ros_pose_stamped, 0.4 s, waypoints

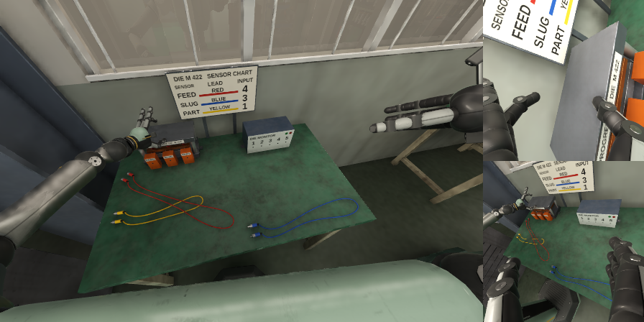R 389 -358 496, 54 58 -62, 52 -80 -30, 126, tips 0 -75 145, 23 74 147, 0 74 147, -23 74 147. L 767 330 215, 88 -34 -33, -42 -21 -89, 78, tips 0 53 143, 23 -100 131, 0 -43 145, -23 -100 131. Base. Camera 130 -8 718, 63 -6 -77, -9 -100 0
right_pose: {position: {x: 0.3892, y: -0.3577, z: 0.4962}, orientation: {x: -0.877, y: -0.195, z: -0.361, w: 0.249}}
right_gripper: {position: 0.1261}
right_thumb: {thumb_x: 0.0000, thumb_y: -0.0753, thumb_z: 0.1451}
right_index: {index_x: 0.0230, index_y: 0.0736, index_z: 0.1467}
right_middle: {middle_x: 0.0000, middle_y: 0.0736, middle_z: 0.1467}
right_ring: {ring_x: -0.0230, ring_y: 0.0736, ring_z: 0.1467}
left_pose: {position: {x: 0.7669, y: 0.3305, z: 0.2151}, orientation: {x: -0.571, y: 0.584, z: -0.526, w: 0.237}}
left_gripper: {position: 0.0776}
left_thumb: {thumb_x: 0.0000, thumb_y: 0.0526, thumb_z: 0.1434}
left_index: {index_x: 0.0230, index_y: -0.1002, index_z: 0.1314}
left_middle: {middle_x: 0.0000, middle_y: -0.0427, middle_z: 0.1453}
left_ring: {ring_x: -0.0230, ring_y: -0.1002, ring_z: 0.1314}
base: {forward: 0.0000, left: 0.0000, turn_left: 0.000}

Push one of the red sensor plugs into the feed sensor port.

right_pose: {position: {x: 0.3884, y: -0.3569, z: 0.4959}, orientation: {x: -0.877, y: -0.195, z: -0.361, w: 0.249}}
left_pose: {position: {x: 0.7071, y: 0.3361, z: 0.2251}, orientation: {x: -0.611, y: 0.548, z: -0.516, w: 0.246}}
left_gripper: {position: 0.0714}
left_thumb: {thumb_x: 0.0000, thumb_y: 0.0458, thumb_z: 0.1438}
left_index: {index_x: 0.0230, index_y: -0.1031, index_z: 0.1287}
left_middle: {middle_x: 0.0000, middle_y: -0.0426, middle_z: 0.1453}
left_ring: {ring_x: -0.0230, ring_y: -0.1031, ring_z: 0.1287}
base: {forward: 0.0002, left: 0.0001, turn_left: 0.000}
